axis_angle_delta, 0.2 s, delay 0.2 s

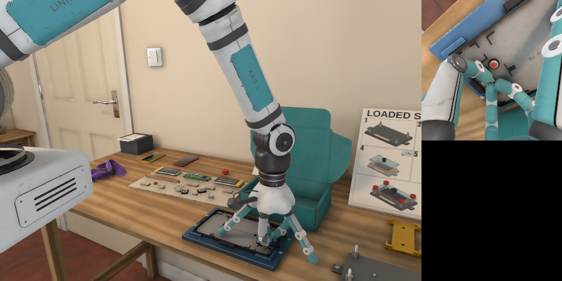R 421 -365 17, 1 2 -100, 98 -19 0, 9, tips 0 -13 132, 109 -35 133, 8 10 132, -7 9 132, -106 -34 135. Base. Camera -210 -449 442, 91 32 -27, 32 -95 -4

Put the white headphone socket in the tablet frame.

position: 0.0 0.0 0.0; gripper: 1.5; thumb: 0.0 -0.3 0.0; index: 0.3 -0.1 -0.3; middle: 0.2 0.2 0.0; ring: -0.2 0.4 0.0; little: -0.6 -0.3 -0.5
base: 0.0 0.0 0.0
